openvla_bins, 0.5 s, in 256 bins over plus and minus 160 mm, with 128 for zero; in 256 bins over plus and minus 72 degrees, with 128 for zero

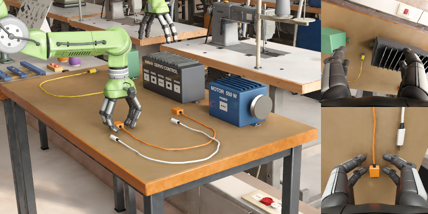R -117 53 1619, 3 95 31, -85 19 -49, 36, tips 18 -26 146, 18 27 146, -18 27 146, -18 -27 146. L -12 -265 2033, 4 95 31, 72 19 -66, 126, tips 18 74 147, 18 -74 147, -18 -74 147, -18 74 147. Base. Camera 573, -3 -95 -31

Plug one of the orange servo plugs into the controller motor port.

128 129 128 128 128 128 42 128 133 128 128 123 128 128 123 128 128 134 128 128 128 128 128 128 128 255 128 128 128 128 128 128 128 128 128 128 128 128 128 128 128
